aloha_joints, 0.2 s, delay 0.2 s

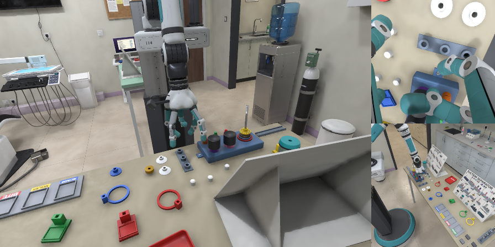R joints -6 43 123 -1 3 -144, 510 45 979, 19 2 -98, -85 50 -15, 69, tips 0 -84 147, 21 -6 147, -13 -18 103, -13 18 146, -75 -24 147. Torso joints 914. Base. Camera 1064 8 1319, -87 7 -48, 12 99 -7
[-0.097, 0.757, 2.145, -0.012, 0.051, -2.507, 0.44, 0.000, -0.084, 0.147, 0.021, -0.006, 0.147, -0.013, -0.018, 0.103, -0.013, 0.018, 0.146, -0.075, -0.024, 0.147, 0.914, 0.000, 0.000, 0.000]

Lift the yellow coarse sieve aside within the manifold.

[-0.331, 0.670, 2.431, -0.009, -0.453, -2.510, 0.44, 0.000, -0.084, 0.146, 0.020, -0.006, 0.147, -0.013, -0.018, 0.098, -0.013, 0.017, 0.147, -0.076, -0.024, 0.147, 0.914, 0.000, 0.000, 0.000]
